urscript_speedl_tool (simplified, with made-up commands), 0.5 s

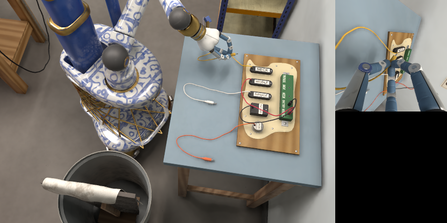R 195 1066 689, 72 68 -11, 55 -67 -49, 3, tips 0 -11 145, 7 4 145, -8 6 146. Base. Camera 1163, -3 92 39, 100 3 0

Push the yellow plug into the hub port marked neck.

speedl(in_tool([-0.016, 0.180, 0.073, 0.16, -0.17, -1.65]), a=5)
rq_move(253)
set_thumb([0.000, 0.000, 0.000])
set_index([0.000, 0.000, 0.000])
set_middle([0.000, 0.000, 0.000])
set_base([0.000, 0.000, 0.000])
